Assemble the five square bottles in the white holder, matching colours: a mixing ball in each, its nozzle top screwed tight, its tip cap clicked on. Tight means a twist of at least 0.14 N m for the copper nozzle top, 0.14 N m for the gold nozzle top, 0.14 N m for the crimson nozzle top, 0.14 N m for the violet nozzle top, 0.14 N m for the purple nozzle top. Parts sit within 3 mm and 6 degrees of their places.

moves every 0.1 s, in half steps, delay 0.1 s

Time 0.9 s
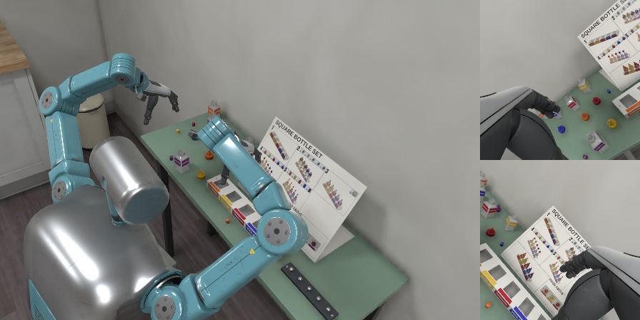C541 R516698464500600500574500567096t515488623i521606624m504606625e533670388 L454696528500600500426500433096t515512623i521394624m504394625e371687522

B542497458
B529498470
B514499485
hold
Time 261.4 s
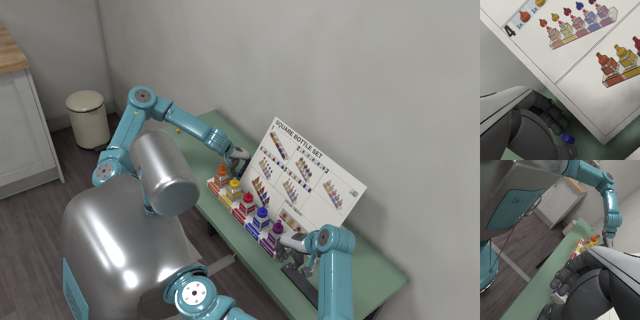C541 R548736415500600500439500579021t515529624i524565625m507565626e552711332 L517769538500600500418500442024t515472624i524434625m506433625e430698544

L500500500
hold
Lt500498500i500502500m500503500
L500502500t500496500i500504500m500505500
Lm500505500
Lt500496500i500504500m500505500
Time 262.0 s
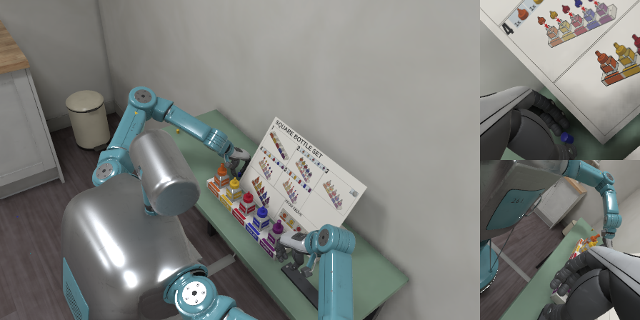C541 R548736415500600500439500579021t515529624i524565625m507565626e552711332 L517769538500600500418500442020t515471624i524436625m506436625e430698544

Lt500497500i500504500m500505500
Lt500497500i500504500m500505500
Lt500497500i499504500
Lt500497500i499504500
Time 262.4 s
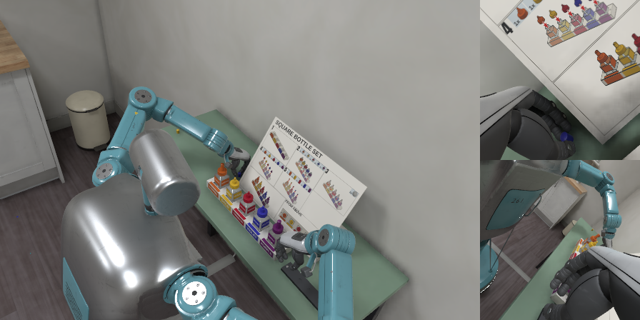C541 R548736415500600500439500579021t515529624i524565625m507565626e552711332 L517769538500600500418500442010t515467624i524441625m506442625e430698544

L500498500t500498500i500501500
L498486500t501497499m500503499
L498468500t501492498i499503499m500505498
L494448499t501490496i499505498m500506497
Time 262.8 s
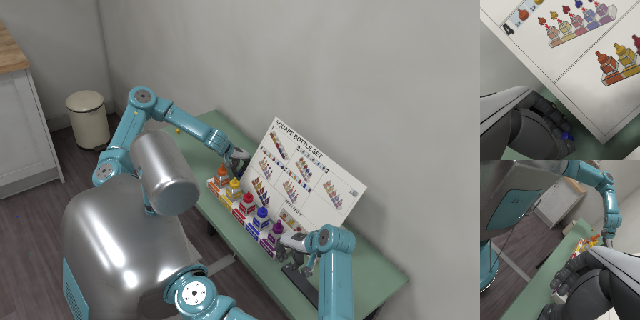C541 R548736415500600500439500579021t515529624i524565625m507565626e552711332 L517768538500600500418500442007t515465624i524442625m506443626e429698544

L491432493t500494498i499503498m500503498e484466490
L487416482t500494499i499505499m500504499
L486408466500498502500t500494499i499504499
L489410447t500493498
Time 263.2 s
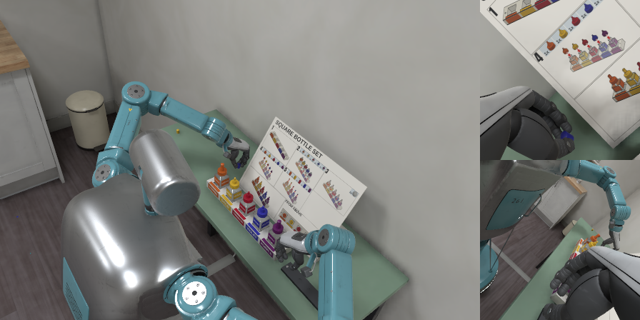C541 R548736415500600500439500579021t515529624i524565625m507565626e552711332 L515754537500600500418500442005t516464624i524443625m507445625e425692542

L497416432t500491497i499505498m499504498e506448477
L505426418e521444470
L511436409t500493498i499504499e533448468
L519448406e544450462
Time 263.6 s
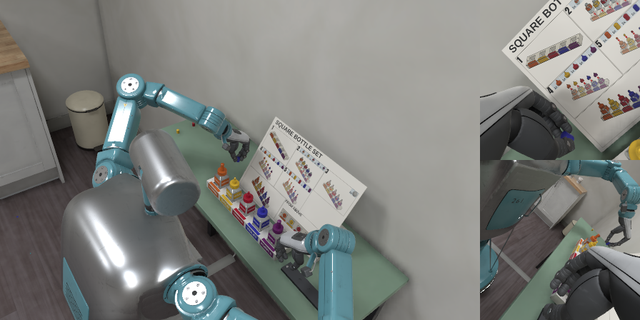C541 R548736415500600500439500579021t515529624i524565625m507565626e552711332 L514736523500600500419500441004t516463624i524443625m506446625e427681537

L524456403500500500500t500491497i499505498m500504498e555452454
L530466400i499506498e561456449
L536474399t500490497m500505498e566460445
L540484400e571468440
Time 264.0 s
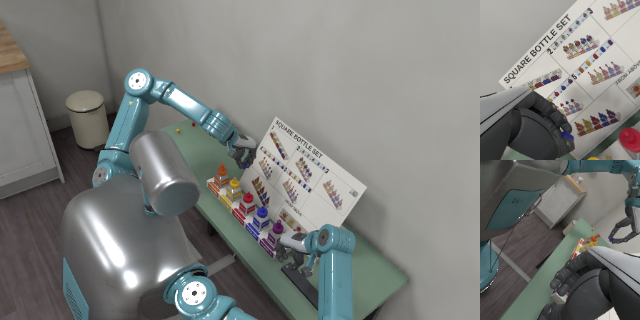C541 R548736415500600500439500579021t515529624i524565625m507565626e552711332 L519727502500600501419500441004t516463624i524443625m506446625e438671528

L545496401e572476435
L545514407e572488435
L545528418t499492497m500504498e569498442
L535542440e558508456
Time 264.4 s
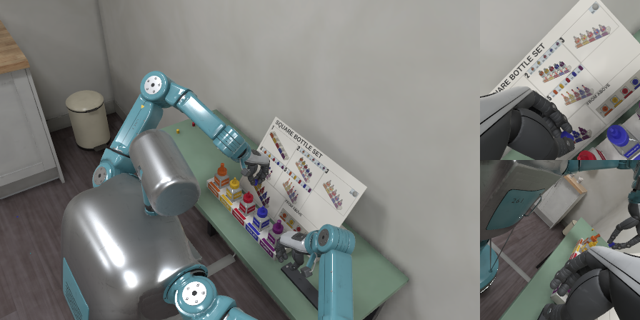C541 R548736415500600500439500579021t515529624i524565625m507565626e552711332 L528726481499600501419500441003t516463624i524443625m506446625e454666514

L524548462t499493498
L514544484i499505499m500503499
L507530495t499494498i499503499m500502499
L502516498
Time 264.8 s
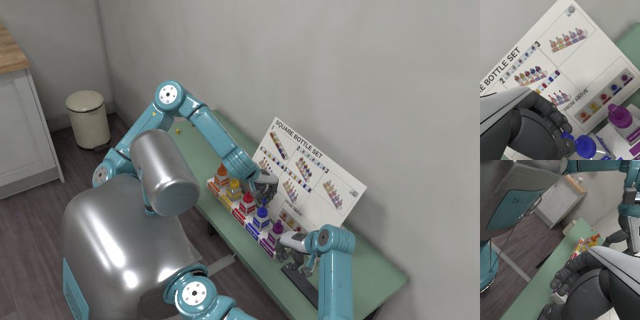C541 R548736415500600500439500579021t515529624i524565625m507565626e552711332 L534735472499600500419500441004t515464624i524444625m506446625e464668507

Lt500495499
hold
hold
L498500502502500498500t500494498i500503499
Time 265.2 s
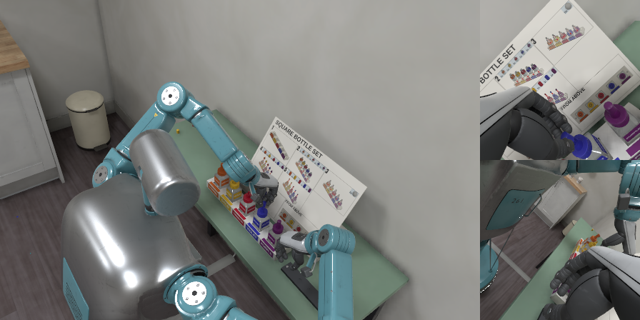C541 R548736415500600500439500579021t515529624i524565625m507565626e552711332 L534737471500600500419500441005t515464624i524444625m506445625e465669507

L498500502505500493500
L498500502508500489500t500495498i500502499m500502499
L496502501508500489500t500496499
L496504501507500491500t500495499i499503499
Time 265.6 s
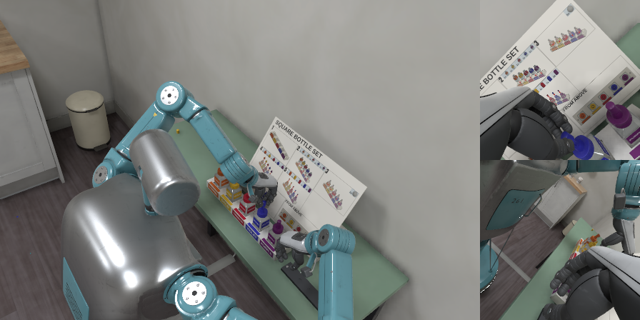C541 R548736415500600500439500579021t515529624i524565625m507565626e552711332 L534737472504600504419506442005t515464624i524444625m507445625e464668507

L498508500t500493498i499504499m500504499
L500510500
L500512500
L500512500t500495498i499503499m499503498
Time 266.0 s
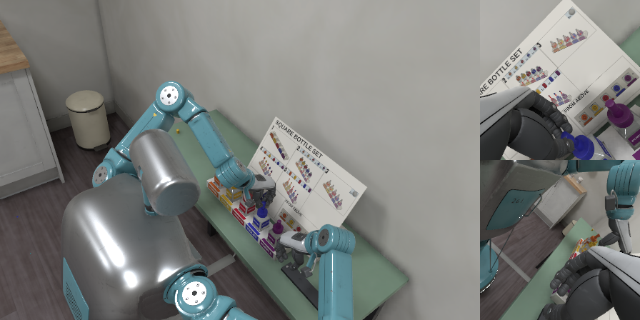C541 R548736415500600500439500579021t515529624i524565625m507565626e552711332 L534738472509599507419511442004t515464624i524444625m507445626e464668506

L500512500t500496499
L500508500m500502499
Lt500495499
Lt500494498m500502499
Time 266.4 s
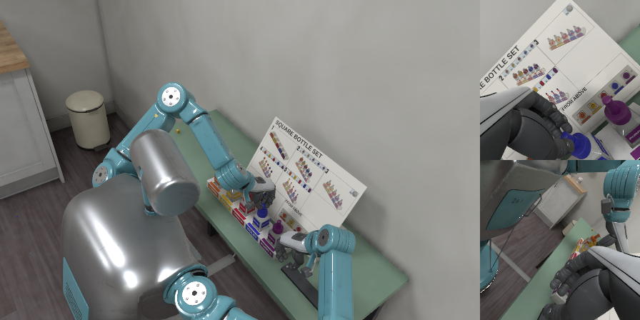C541 R548736415500600500439500579021t515529624i524565625m507565626e552711332 L534741472509599506419511442005t515464624i524444625m506446625e465669506

hold
hold
L500502502t501492497i499505498m500504498
Lt501489497i499506498m500505498
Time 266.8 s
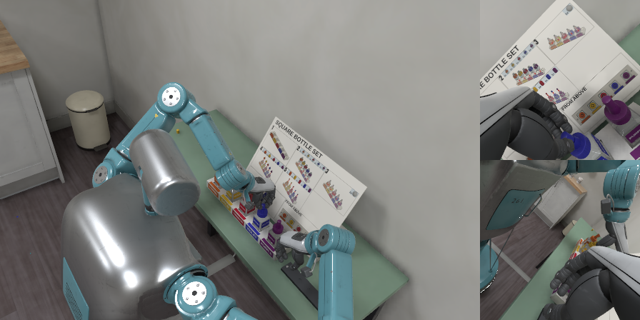C541 R548736415500600500439500579021t515529624i524565625m507565626e552711332 L534741472508599506419511442004t515464624i524444625m506445625e465669506

L500504500
L500506500e501496494
L500510500t501489497i498506498m499505498
L500514500t501488496i498507497m499506497
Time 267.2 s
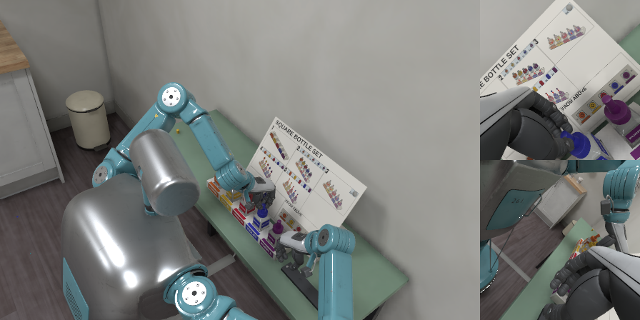C541 R548736415500600500439500579021t515529624i524565625m507565626e552711332 L534741472509599506419511442003t515463624i524444625m506446625e465668506

L500516500t501486495i498508497m500507497
L500512500t501486495i498509497
L500504502t502486495m500505498
L500500502
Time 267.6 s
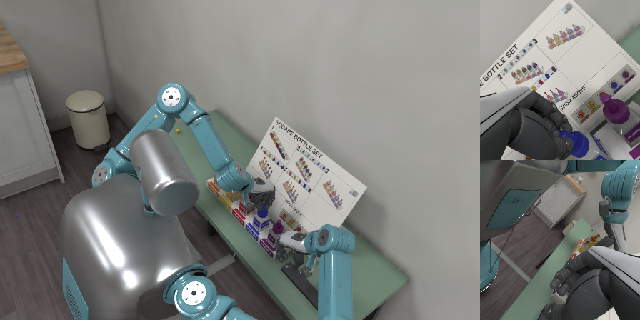C541 R548736415500600500439500579021t515529624i524565625m507565626e552711332 L534742472509599506419511442001t515462624i524444625m507448625e465668506

L500500502
hold
hold
hold
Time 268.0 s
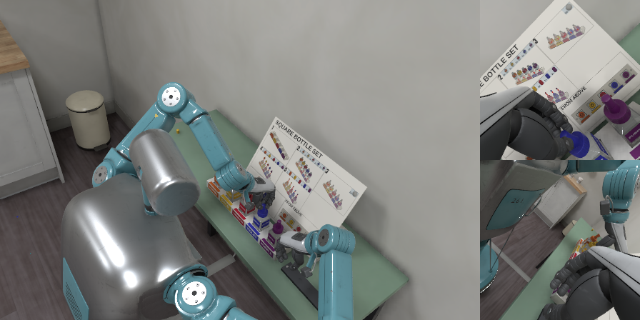C541 R548736415500600500439500579021t515529624i524565625m507565626e552711332 L534741472509599506419511442001t515462624i524444625m506447625e465668506

hold
hold
L500500500t502487496i498508497
Lt501494498i499504499m500502499
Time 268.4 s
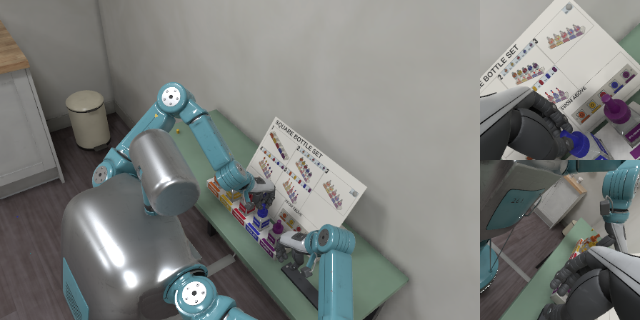C541 R548736415500600500439500579021t515529624i524565625m507565626e552711332 L534741472509599506419511442001t515462624i524444625m506447625e465668506

Lt500501500i500499500m500499500
hold
L500500500t500501500i500498500m500498500
L500498500t500502500i500498500m500498500
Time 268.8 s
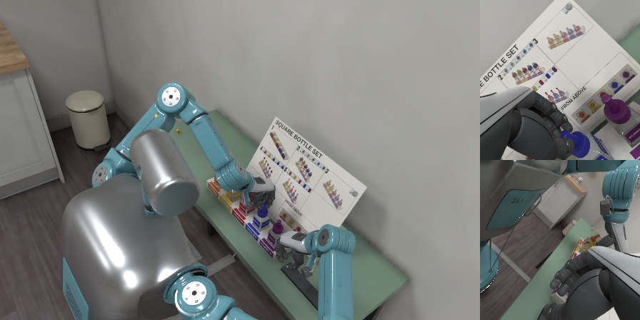C541 R548736415500600500439500579021t515529624i524565625m507565626e552711332 L534741472508599506419511442005t515464624i525442626m506446625e465668506

L500486500t500504500i500496500m500496500
L500474502t500509500i500491499m500487500
L492462515t500508500i499493500m500489500
L484456535498502500500t500505500m500493500e465504544
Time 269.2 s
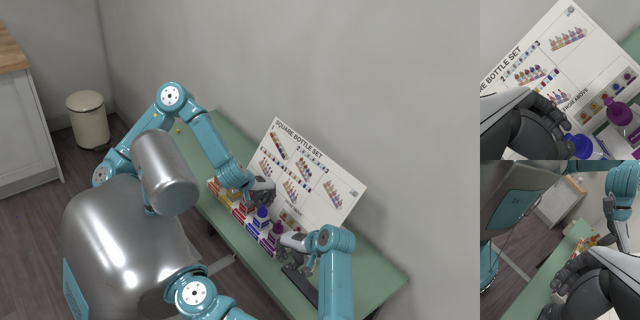C541 R548736415500600500439500579021t515529624i524565625m507565626e552711332 L534739472508599506419511442015t515468624i525437625m506440625e464667506

L472464563498504502500e449514569
L462480587e432516576
L455492599498504502500e421518572
L454500601
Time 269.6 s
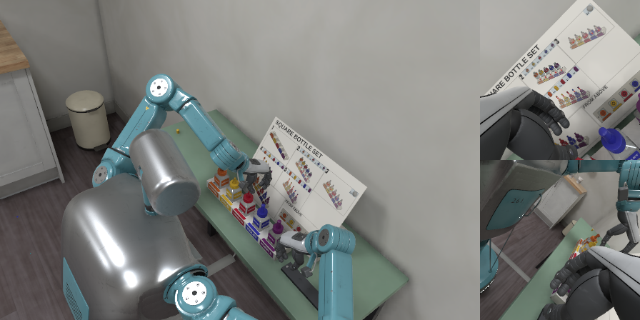C541 R548736415500600500439500579021t515529624i524565625m507565626e552711332 L527731487508600505418509443025t515473624i524433626m506433625e448670522

L454506601500502502500
L454512601500504502500
L454516601498504502500e413546551
L454518601498502502500e413544541
